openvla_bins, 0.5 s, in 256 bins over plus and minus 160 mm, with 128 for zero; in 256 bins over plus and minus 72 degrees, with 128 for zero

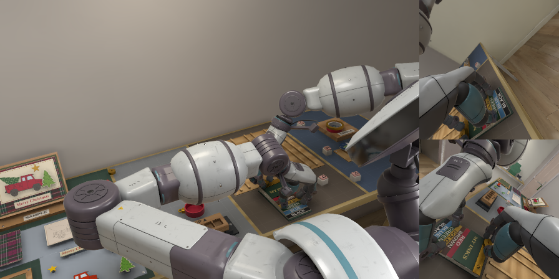R 175 126 1282, 5 86 50, -87 29 -40, 15, tips 19 40 153, 34 74 154, 9 75 153. L 252 181 1214, -5 72 69, -90 27 -35, 41, tips 22 -27 153, 34 -88 155, 9 -89 155. Base. Camera 819, -5 -86 -51

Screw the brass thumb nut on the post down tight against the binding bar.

128 127 127 128 130 129 44 126 118 130 129 135 129 128 134 129 128 128 128 128 128 128 87 128 128 128 128 128 128 128 128 128 128 128 128
